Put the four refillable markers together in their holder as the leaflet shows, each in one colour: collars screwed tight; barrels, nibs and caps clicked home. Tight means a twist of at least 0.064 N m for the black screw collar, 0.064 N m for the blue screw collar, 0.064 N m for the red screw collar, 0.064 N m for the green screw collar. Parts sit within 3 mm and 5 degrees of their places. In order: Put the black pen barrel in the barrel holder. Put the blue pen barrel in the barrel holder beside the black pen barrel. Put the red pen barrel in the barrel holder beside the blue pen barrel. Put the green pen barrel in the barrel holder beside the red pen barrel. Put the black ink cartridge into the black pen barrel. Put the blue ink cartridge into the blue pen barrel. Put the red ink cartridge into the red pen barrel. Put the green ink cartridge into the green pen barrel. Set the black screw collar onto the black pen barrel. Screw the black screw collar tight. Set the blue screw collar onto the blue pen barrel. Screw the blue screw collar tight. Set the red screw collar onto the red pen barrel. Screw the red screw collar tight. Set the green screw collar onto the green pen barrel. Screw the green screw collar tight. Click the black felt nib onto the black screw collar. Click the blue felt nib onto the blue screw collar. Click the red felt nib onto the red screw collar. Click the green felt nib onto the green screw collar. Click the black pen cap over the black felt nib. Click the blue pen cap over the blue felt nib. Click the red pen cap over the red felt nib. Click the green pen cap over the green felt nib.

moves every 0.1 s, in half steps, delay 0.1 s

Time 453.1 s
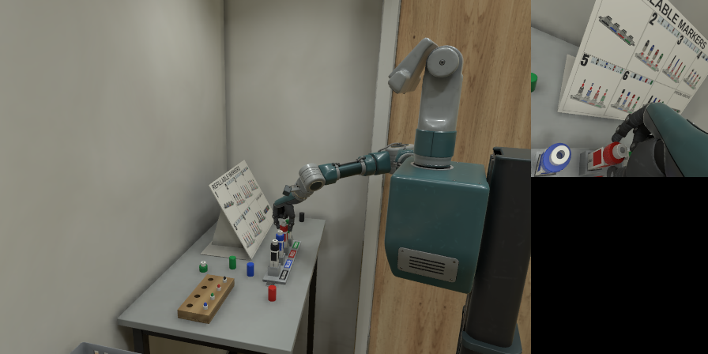C515 R516621554501600501428500570013t501527625i529563626m506545570r490542561l478541555e615561553

Rt504512499i498488498
Rt512515498i492484495
Rt512514498i491484494
Rt514509499i493487495
Ri493487495
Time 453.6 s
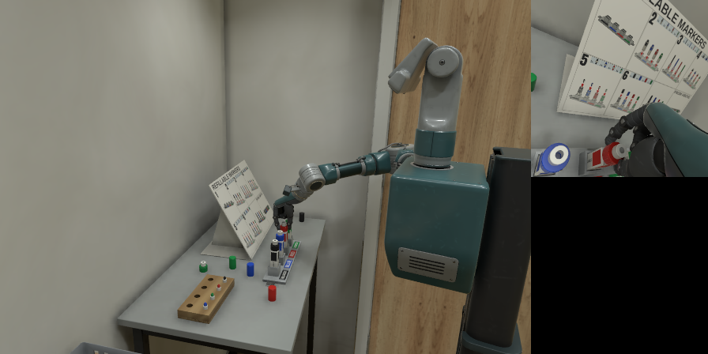C515 R516621554500600501428500570002t502534625i529557626m506545570r490542561l478541555e616561553

Rt514510498i492487494
Rt514512497
Rt514513495i493486493
Rt513515495i495485494
Ri495484494
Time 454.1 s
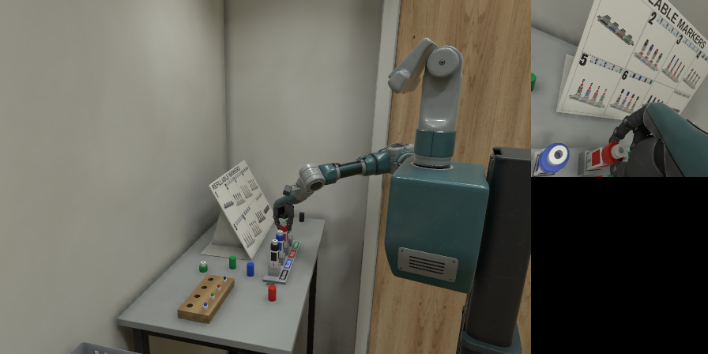C515 R517621554501600501429500570010t510528625i521562626m506545570r490542561l478541555e616561553

Rt510518494
Rt509518494
Rt502498499i499502500
Rt501495500i499505500
Rt499496500i501505500
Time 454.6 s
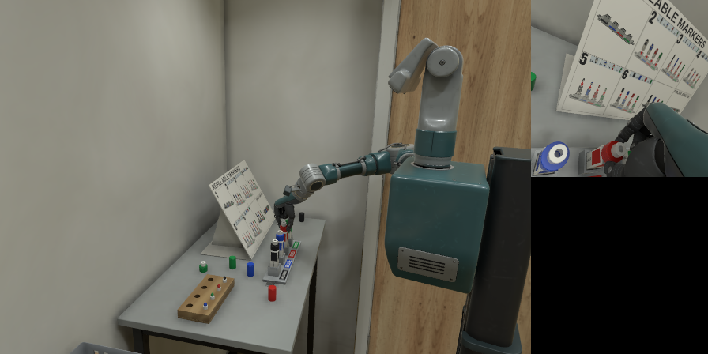C515 R517621554501600501428500570014t516526625i515563626m506545570r490542561l478541555e616561553

Rt493498500i506502500
Rt486503500i512498500
Rt484507500i515493500
Rt489509500i510492500
Rt500511499i502490498
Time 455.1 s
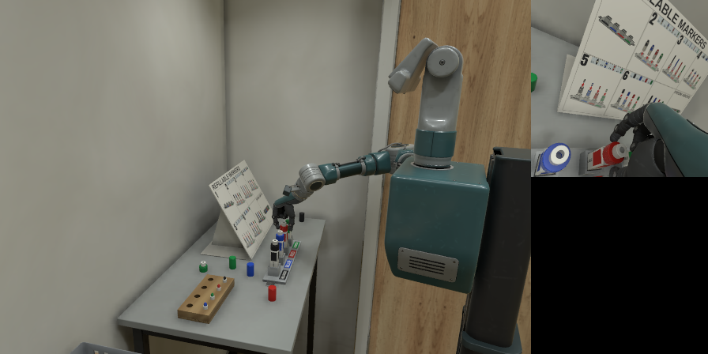C515 R516621554501600501428500570012t501527625i529563626m506545570r490542561l478541555e615561553

Rt509514499i494486496
Rt513515497i491483494
Rt514509499i492487495
hold
Rt514509498i492487494
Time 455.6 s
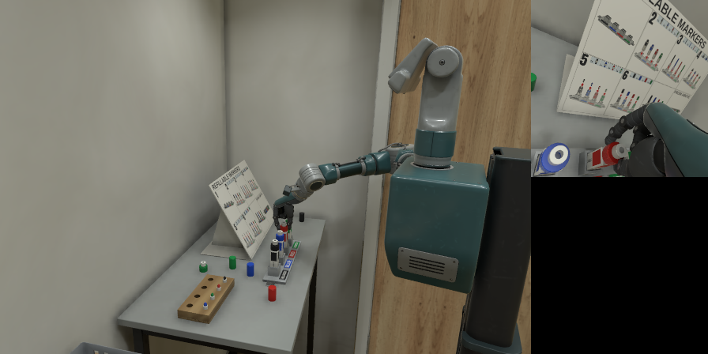C515 R517621554500600501428500570004t504533625i528558626m506545570r490542561l478541555e616561553

Rt513511497i492486494
Rt513513496
Rt513514495i494485493
Rt512516495i495484494
hold
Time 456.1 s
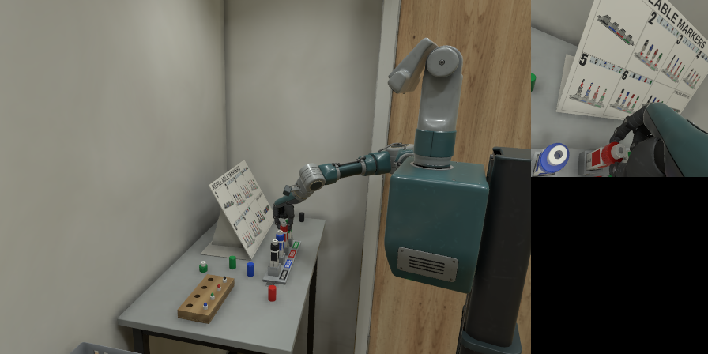C515 R517621554501600501428500570011t511528625i518562626m506545570r490542561l478541555e616561553

Rt509518494
Rt502499499i499501500
Rt502496500i500504500
Rt501496500i500505500
Rt496498500i504503500
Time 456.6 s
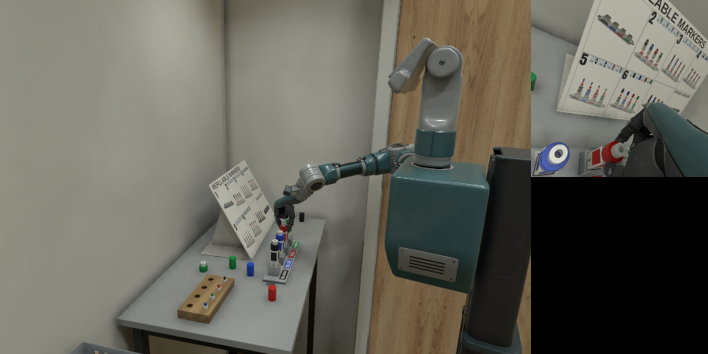C515 R517621554501600501428500570016t516524625i515565626m507545570r490542561l478541555e615561553

R501500497t489501500i510499500
Rt484505500i514495500
Rt486508500i513492500
Rt495510500i505491499
Rt505513499i496488497
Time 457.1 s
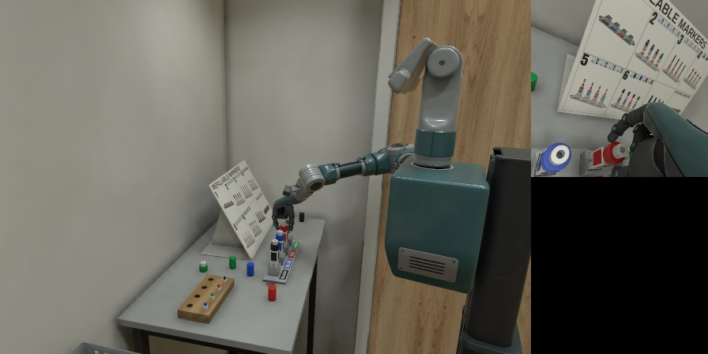C515 R516621554501600501428500570007t499530625i532559626m506545570r490542561l478541555e615561553

Rt512516498i491484495
Rt515510499i492487495
hold
Rt514509498i493487494
Rt513511497i493486494
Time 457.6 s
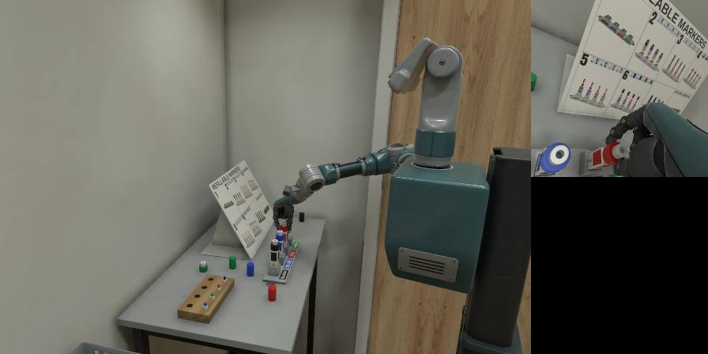C515 R517621554500600501428500570005t504532625i528559626m506545570r490542561l478541555e616561553

Rt513513496i492486494
Rt513514495
Rt513516495i495484494
Rt511517494i497483493
Rt510518494i498483494
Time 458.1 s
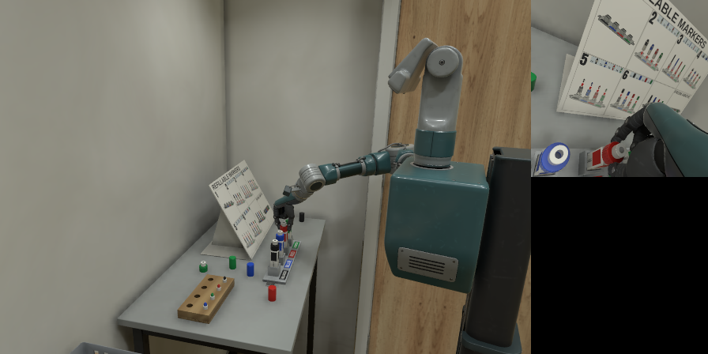C515 R517621554500600501429500570011t512528625i519562626m506545570r490541561l478541555e616561553

Rt504500499i497501499
Rt502498500i499503500
Rt501496500i500505500
Rt498497500i501503500
Rt491499500i507501500
